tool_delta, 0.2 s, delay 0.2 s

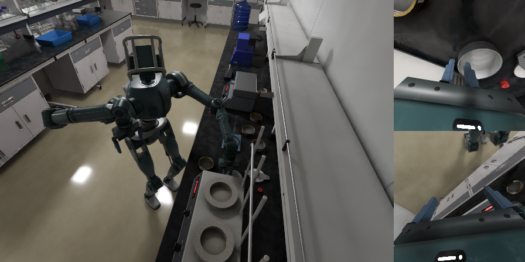R -292 727 668, 0 100 0, 67 0 74, 110. L 221 1030 700, 2 96 -26, 100 0 5, 23. Base. Camera 1070, 3 69 73, 100 -4 0

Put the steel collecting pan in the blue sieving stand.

R500500500 L504499512500500500500 B500500500
